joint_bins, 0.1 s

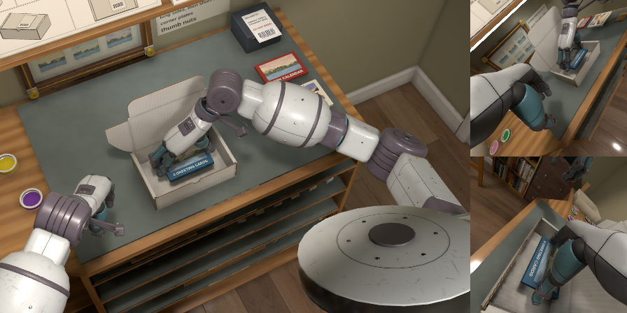R joints 77 25 -54 93 74 -75 -40, 721 46 895, 10 -1 -100, 0 100 -1, 119, tips 22 -17 151, 29 129 154, 6 126 155. L joints 71 76 -46 127 71 -62 19, 601 297 1012, 0 0 -100, -87 50 0, 50, tips 21 -23 153, 30 -93 154, 6 -93 155. Torso joints 462. Base. Camera -50 345 2261, 45 -26 -85, -46 -89 3

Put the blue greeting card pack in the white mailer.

126 128 127 126 127 130 126 234 128 128 128 128 128 128 128 128 128 128 128 128 128 128 128 128 107 128 128 128 128 128 128 128 128 128 128 128 128 128
